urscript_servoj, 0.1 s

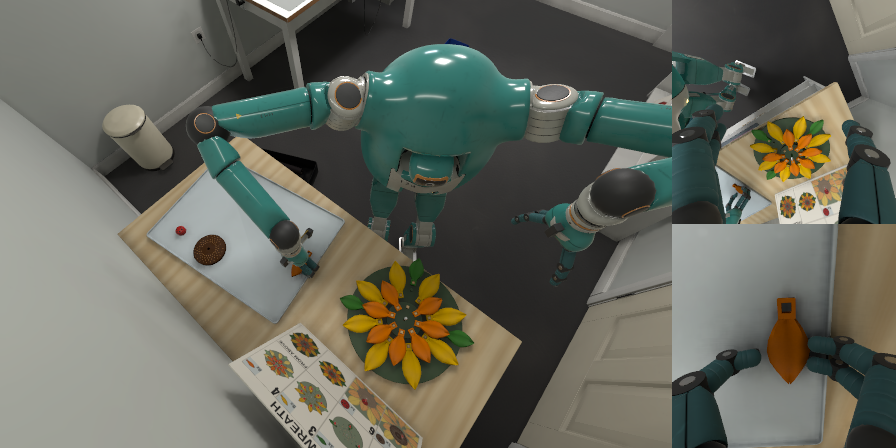R joints 87 91 -95 122 -99 59 169, 376 -348 789, 0 -1 -100, 45 89 -1, 45, tips 0 -31 130, 12 31 131, -12 30 130. L joints 120 86 -75 128 -64 93 90, 359 223 1059, 0 1 -100, 93 36 0, 126, tips 0 75 145, 12 -74 147, -12 -74 147. Torso joints 439. Base. Camera 651 -150 1711, -42 -10 -90, -13 99 -5
servoj([1.5128, 1.5888, -1.6618, 2.1284, -1.7249, 1.0275, 2.9570]) # right
rq_move(164) # right
set_thumb([0.000, -0.031, 0.130]) # right
set_index([0.012, 0.031, 0.131]) # right
set_middle([-0.012, 0.030, 0.130]) # right
servoj([2.0866, 1.5024, -1.3091, 2.2277, -1.1129, 1.6221, 1.5755]) # left
rq_move(0) # left
set_thumb([0.000, 0.075, 0.145]) # left
set_index([0.012, -0.074, 0.147]) # left
set_middle([-0.012, -0.074, 0.147]) # left
set_torso([0.439])
set_base([0.000, 0.000, 0.0000])

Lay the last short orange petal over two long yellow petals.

servoj([1.5036, 1.6130, -1.6628, 2.1325, -1.7228, 1.0189, 2.9357]) # right
rq_move(163) # right
set_thumb([0.000, -0.032, 0.130]) # right
